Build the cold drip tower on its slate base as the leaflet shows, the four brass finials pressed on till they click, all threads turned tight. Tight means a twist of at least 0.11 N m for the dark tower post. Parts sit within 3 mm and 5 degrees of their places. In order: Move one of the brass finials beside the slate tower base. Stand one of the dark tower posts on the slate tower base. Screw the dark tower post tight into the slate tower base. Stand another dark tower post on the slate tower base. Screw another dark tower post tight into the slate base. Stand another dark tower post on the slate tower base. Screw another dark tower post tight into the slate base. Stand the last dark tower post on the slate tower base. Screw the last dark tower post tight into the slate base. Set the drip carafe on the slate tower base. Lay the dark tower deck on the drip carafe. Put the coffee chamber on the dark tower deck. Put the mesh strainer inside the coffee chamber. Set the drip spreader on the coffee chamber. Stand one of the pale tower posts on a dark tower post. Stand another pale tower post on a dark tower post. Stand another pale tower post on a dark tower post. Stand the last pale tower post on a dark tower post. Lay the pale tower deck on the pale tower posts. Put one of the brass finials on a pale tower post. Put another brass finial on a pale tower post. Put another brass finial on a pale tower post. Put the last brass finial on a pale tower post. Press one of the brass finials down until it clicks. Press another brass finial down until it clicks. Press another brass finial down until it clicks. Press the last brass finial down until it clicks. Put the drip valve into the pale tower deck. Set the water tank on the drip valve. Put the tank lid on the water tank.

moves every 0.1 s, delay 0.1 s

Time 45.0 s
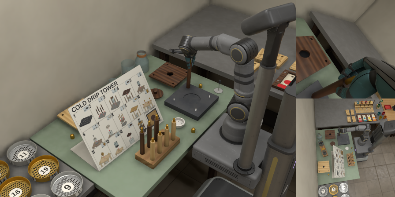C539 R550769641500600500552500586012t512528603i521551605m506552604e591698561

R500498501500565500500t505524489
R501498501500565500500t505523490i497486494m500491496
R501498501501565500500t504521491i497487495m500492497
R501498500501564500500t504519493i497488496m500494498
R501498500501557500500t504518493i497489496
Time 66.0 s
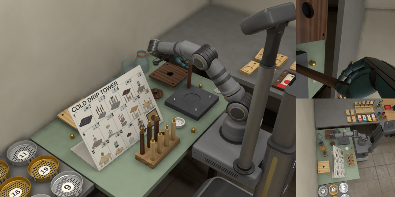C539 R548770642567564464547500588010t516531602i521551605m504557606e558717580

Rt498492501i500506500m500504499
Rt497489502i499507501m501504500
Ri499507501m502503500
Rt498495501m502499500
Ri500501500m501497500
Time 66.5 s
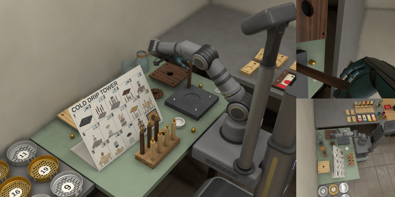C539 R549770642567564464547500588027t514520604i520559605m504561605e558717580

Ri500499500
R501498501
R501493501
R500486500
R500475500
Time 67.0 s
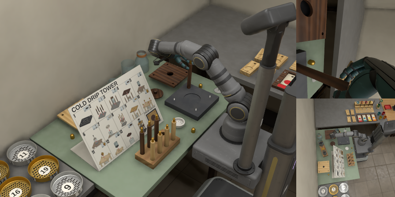C539 R549769642568564464547500588026t513520604i520559605m505558605e558716579

R500466500
R501460499
R503462495
R508470487
R513480477
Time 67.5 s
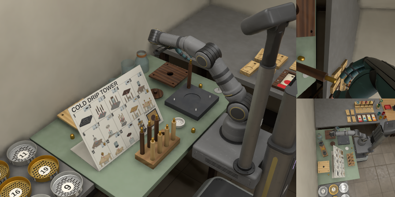C539 R550755641567565464547500588026t513520604i520559605m505558605e560714578

R520489464
R524495456
R525498455
R522499460
R516499471
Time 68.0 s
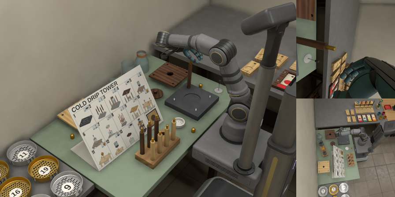C539 R559751625568565465547500588026t513520604i520559605m505558605e572703568

R510499481
R505500491
hold
R500500500
hold
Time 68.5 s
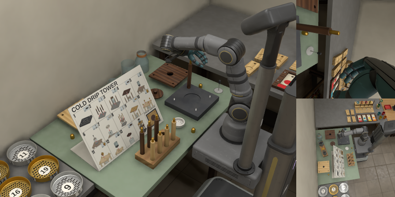C539 R562750618568564464547500588026t513520604i520559605m505558605e580700563

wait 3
B499505500
B497517500
B494532500
B492546500
B490556500
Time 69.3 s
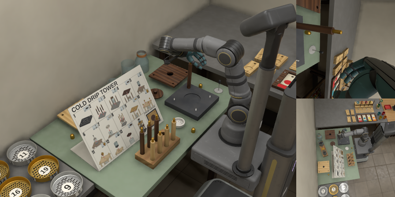C539 R560750613567564464547500588026t513520604i520559605m505558605e577700558

B489561500
B488561500
B489557500
B491548500
B494536500
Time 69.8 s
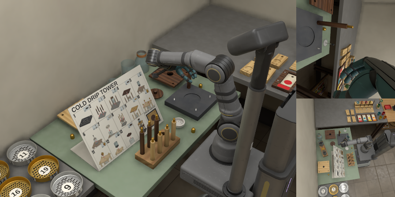C539 R546750586568564464547500588026t513520604i520559605m505558605e563700532

B496520500
hold
hold
hold
hold
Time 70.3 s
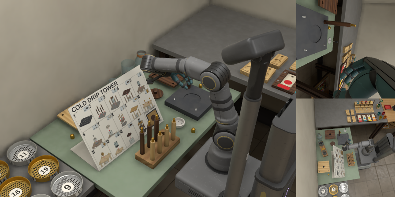C539 R541750577568564464547500588026t513520604i520559605m505558605e558700523

hold
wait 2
R498500498500499502500t500496500i500504500m500504500
R495500495501497504500
R489500490502494508500
R484501485503492512500
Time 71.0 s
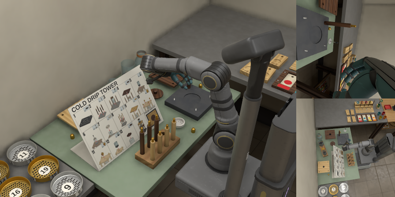C539 R540750577567566465546500589031t513517604i520561606m505561605e559700522

R479501480504490515500
R477502478504489517500
R476502477504489518500
R476502477504488518500
R476502477504488518500
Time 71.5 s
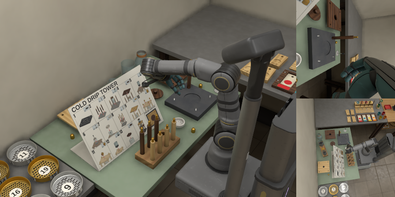C539 R531752569555581479532504595034t513516604i520562605m505562605e568698518

R476502477504488518500
R476502477504488518500
R477502477505488519500
R477503477505488519500
R477503478504488519500
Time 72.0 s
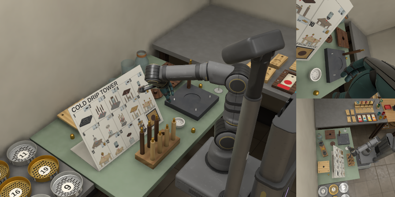C539 R520753558533594493512503599034t513516604i520562605m505562605e579697515

R476503478504488518500
R477504479504489517500
R480509481504490515500
R484514485503492512500
R490517491502495508500
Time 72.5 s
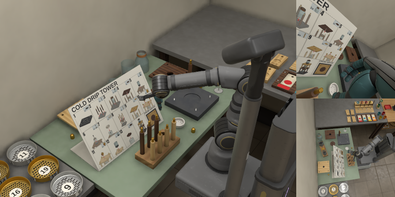C539 R509755549507600504494497600034t513516604i520562605m505562605e587698513

R495517496500497505500
R498512500
hold
R500501501500500500500
hold
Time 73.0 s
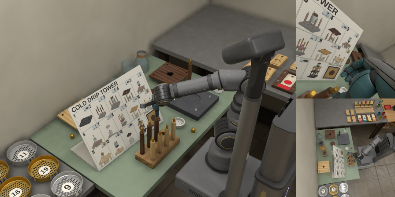C539 R506761546499600505490495599034t513516604i520562605m505562605e588698513

hold
R500504501
R500509501
R501517501
R501522501
R500526501
